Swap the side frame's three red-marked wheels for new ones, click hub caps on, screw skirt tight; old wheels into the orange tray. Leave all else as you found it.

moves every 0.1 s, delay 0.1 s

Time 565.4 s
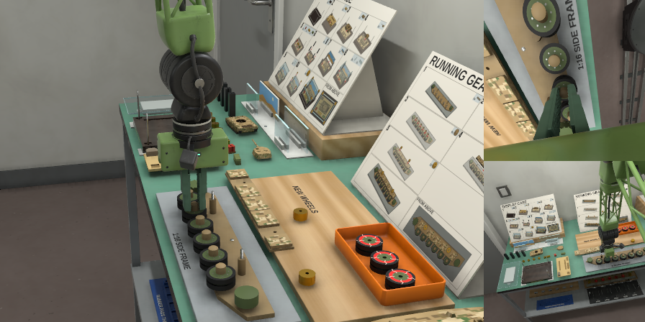C523 R477641516500600500403500477014e457464510

hold
hold
R500500500500500500511
hold
hold
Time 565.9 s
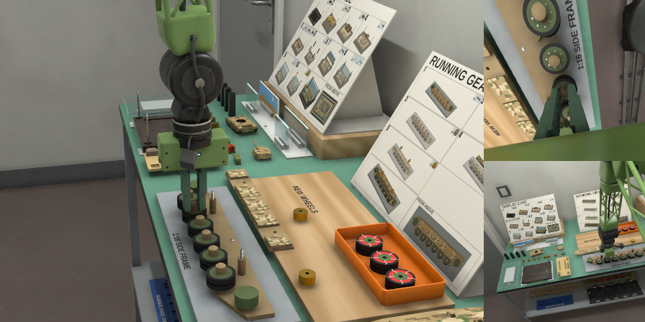C523 R477641516500600500403500477021e457464510

hold
R500495500
R500488500
R506484503
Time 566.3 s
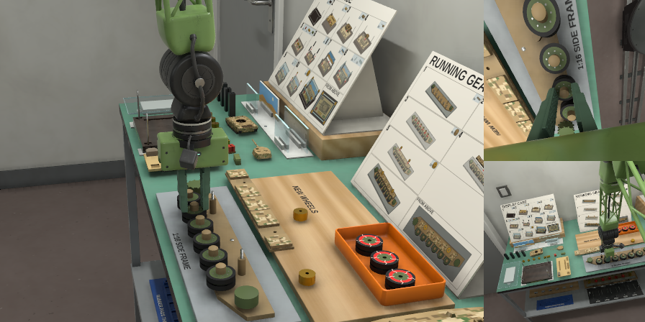C523 R477639516500600500403500477025e456461509

R515485509
R526490516
R536495523
R542500526
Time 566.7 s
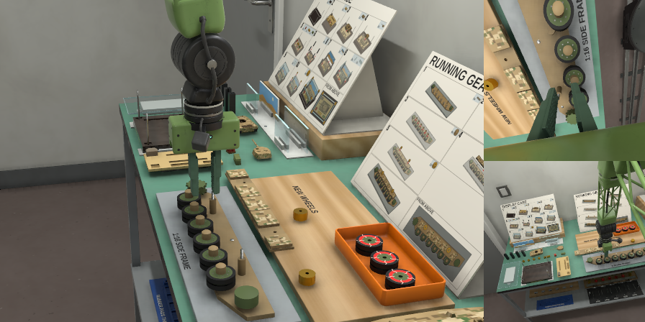C523 R486633521500600500403500477025e455460512

R543505527
R535510522
R523516514
R512515507
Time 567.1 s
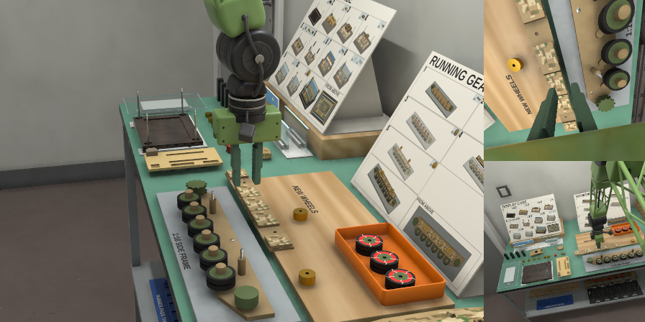C523 R502637531500600500403499477025e458469516

R504511503
R501505501
R500502500
hold
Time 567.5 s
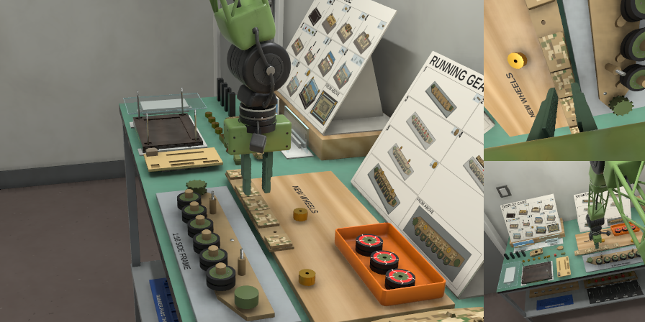C523 R504640533500600500403500477025e459472517

hold
hold
R500500500500500500524
hold
hold
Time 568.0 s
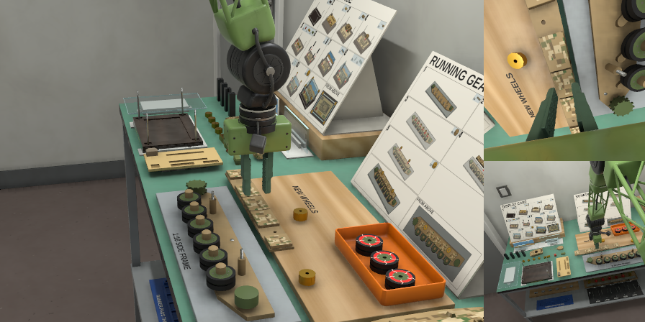C523 R504641533500600500403500477036e459472517

hold
hold
hold
R500503499
R500508499
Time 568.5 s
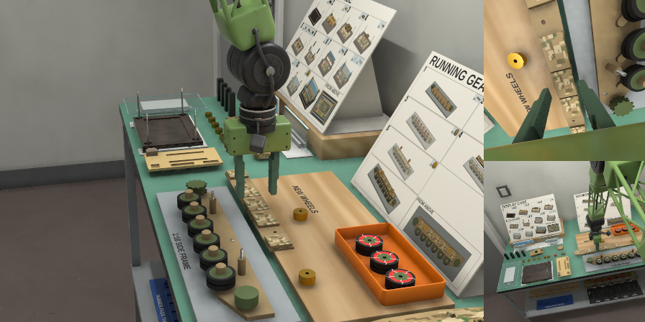C523 R504641532500600500403500477049e459473517

R500512500
R500513501
R500510500
R500507500
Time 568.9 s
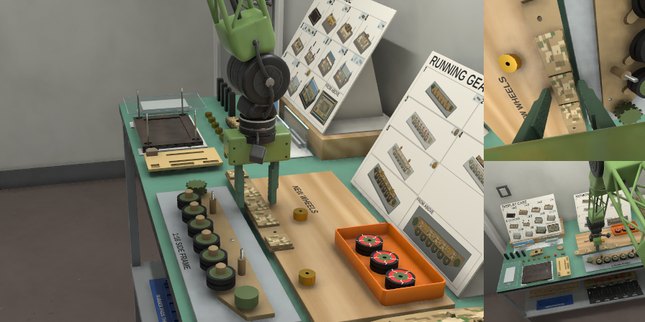C523 R504646532500600500403500477049e461477517

R500504500
hold
hold
hold
R500500500500500500460
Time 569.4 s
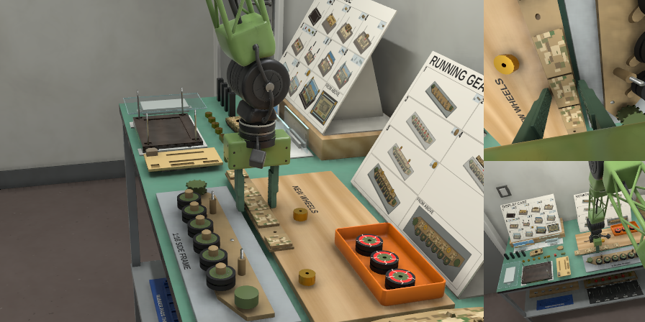C523 R504647532500600500403500477049e461478517

R500500500500500500460
R500500500500500500460
R500500500500500500490
R500495500500500500490
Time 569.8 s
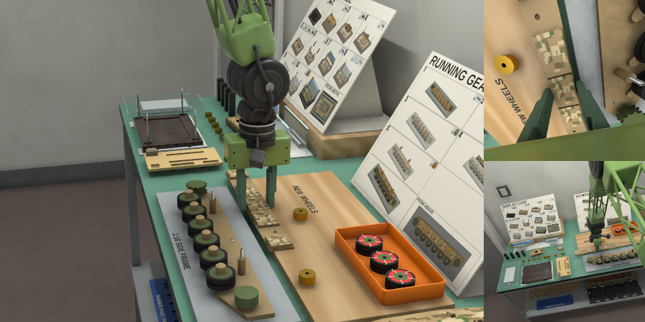C523 R504647532500600500403500477042e461478517

R500487500500500500490
R499477499
R498468497
R495467488
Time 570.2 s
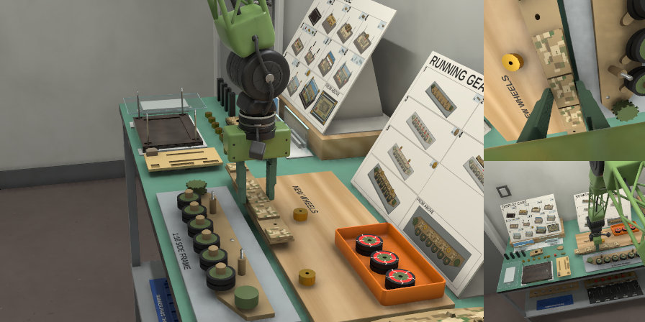C523 R504642532500600500403500477042e459473517

R490474475
R485484464
R482492457
R480498454
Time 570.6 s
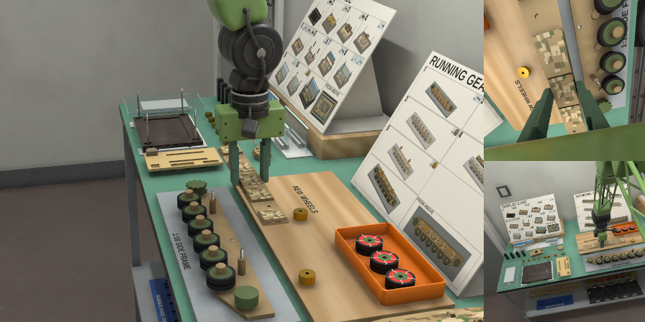C523 R499630520500600500403500477042e456459506

R481501455
R483504462
R488507472
R493508484
